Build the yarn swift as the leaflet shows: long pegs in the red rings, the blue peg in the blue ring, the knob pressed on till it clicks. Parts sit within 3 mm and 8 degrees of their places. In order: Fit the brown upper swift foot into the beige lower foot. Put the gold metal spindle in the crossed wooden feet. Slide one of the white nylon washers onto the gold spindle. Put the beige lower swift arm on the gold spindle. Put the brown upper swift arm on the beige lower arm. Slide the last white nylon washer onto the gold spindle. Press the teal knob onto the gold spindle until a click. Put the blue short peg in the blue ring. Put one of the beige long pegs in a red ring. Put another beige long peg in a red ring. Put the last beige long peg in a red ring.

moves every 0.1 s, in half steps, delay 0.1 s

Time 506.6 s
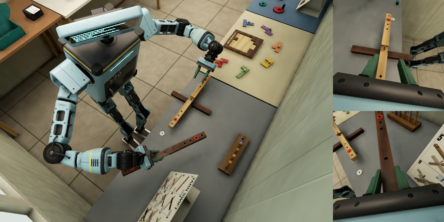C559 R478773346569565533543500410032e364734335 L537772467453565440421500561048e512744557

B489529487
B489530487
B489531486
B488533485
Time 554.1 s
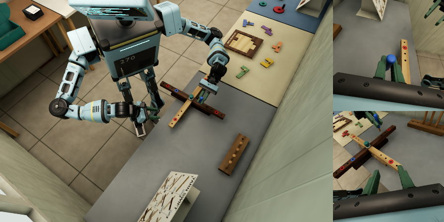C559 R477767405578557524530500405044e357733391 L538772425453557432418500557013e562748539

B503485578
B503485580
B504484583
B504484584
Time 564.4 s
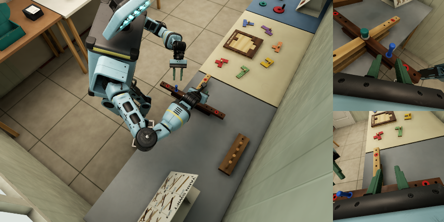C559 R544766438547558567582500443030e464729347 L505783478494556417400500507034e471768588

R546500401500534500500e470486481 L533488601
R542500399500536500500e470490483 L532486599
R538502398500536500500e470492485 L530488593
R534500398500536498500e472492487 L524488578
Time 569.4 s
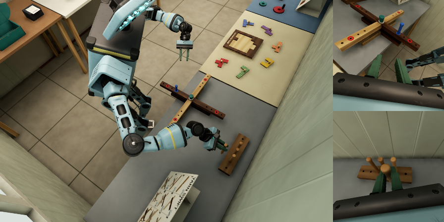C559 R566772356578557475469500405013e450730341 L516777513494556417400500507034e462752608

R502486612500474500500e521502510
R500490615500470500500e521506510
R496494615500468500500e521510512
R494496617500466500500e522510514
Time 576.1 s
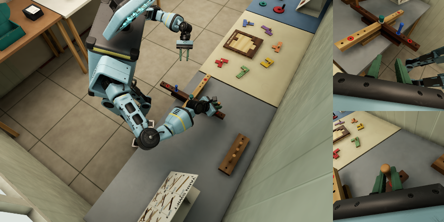C559 R566778422574556537544501410014e466738352 L516777513494556417400500507034e462752608

hold
R500500498500500500497
hold
hold
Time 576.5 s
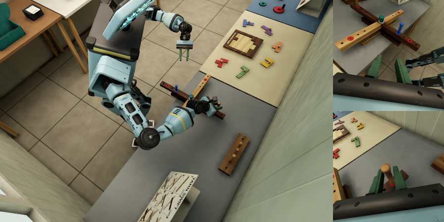C559 R566778422574557537544501410021e466737352 L516777513494556417400500507034e462752608

R500500500500500500497
hold
hold
hold
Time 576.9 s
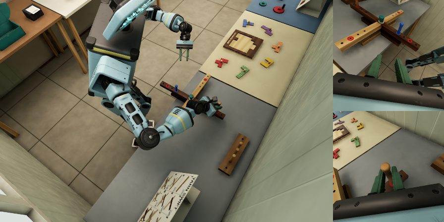C559 R566778422574557537544501410018e466737352 L516777513494556417400500507034e462752608

hold
hold
hold
hold
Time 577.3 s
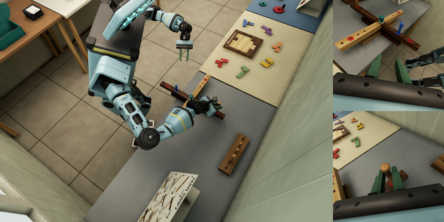C559 R566778422574557537544501410018e466737352 L516777513494556417400500507034e462752608

hold
hold
hold
R500500500500500500516
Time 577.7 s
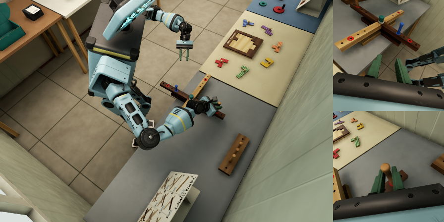C559 R566778422574557537544501410018e466737352 L516777513494556417400500507034e462752608

hold
hold
hold
hold
R487488493
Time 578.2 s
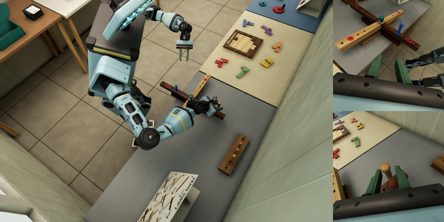C559 R566778422574557537544501410034e466737352 L516777513494556417400500507034e462752608

R470474485
R456468464500506500500
R448476443500514500500e444472460
R453498420500522500500
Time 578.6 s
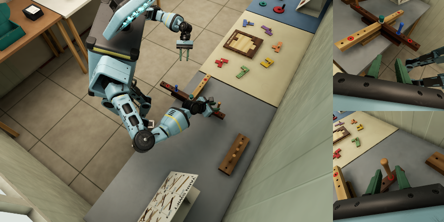C559 R559773416575557534541501409034e461735348 L516777513494556417400500507034e462752608

R466522403500532500500
R479530394500536500500
R488524387498536500500
R502510383498534500500e469482487
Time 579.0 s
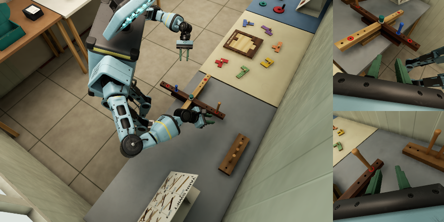C559 R552776395581557516519501402034e448732341 L516777513494556417400500507034e462752608

R514500384500534500500e481480490
R526488387500532500500e493484495
R531484392500530502500e502490498
R535474396500528500500e508490499
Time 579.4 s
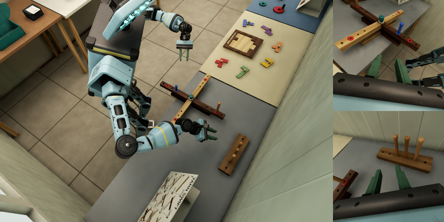C559 R556776370582557496494500400034e443728339 L516777513494556417400500507034e462752608

R536476404500524500500
R534478418498520500500
R526480439500516500500
R514488464500510500500
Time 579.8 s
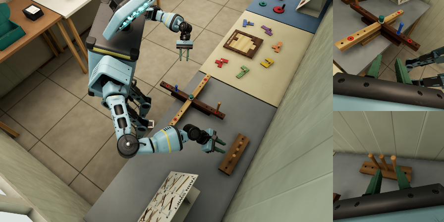C559 R563771351580557482478500403034e445727339 L516777513494556417400500507034e462752608

hold
hold
hold
hold
R512516499500500500497
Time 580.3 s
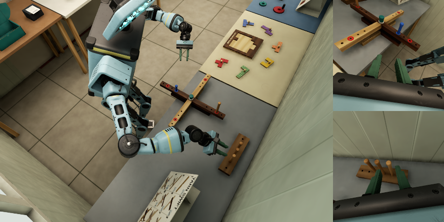C559 R564770348579557479475500403034e447727339 L516777513494556417400500507034e462752608

R524534496500500500496
R533550491
R539556488
R541554490
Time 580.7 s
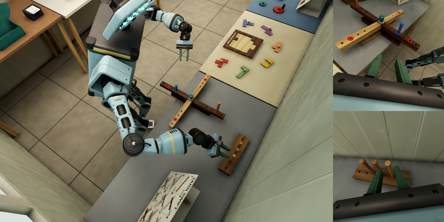C559 R570778346579557479475500403030e451731342 L516777513494556417400500507034e462752608

R539544490
R533532492
R523520494
R512510497e515498507
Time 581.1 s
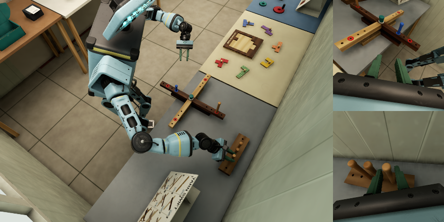C559 R577787345579557480475500403030e458737347 L516777513494556417400500507034e462752608

Re506492501
hold
hold
hold
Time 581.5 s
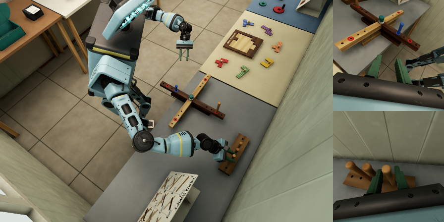C559 R578787344580557479475500403030e460736348 L516777513494556417400500507034e462751608

hold
R500500500500498500470
hold
hold
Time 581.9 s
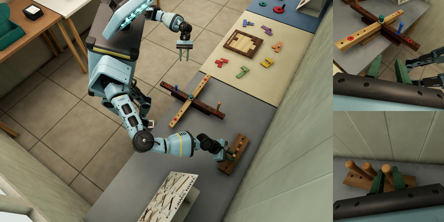C559 R578788344580557480476500403015e460737348 L516777513494556417400500507034e462751608

hold
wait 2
R500476500
R496454500
R480454502500490500500
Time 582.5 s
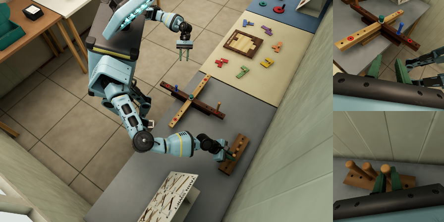C559 R578786344580557480476500403013e460736348 L516777513494556417400500507034e462751608

R463472508500478502500
R457484529500468500500
R459490555500462500500
R468488580500460500500
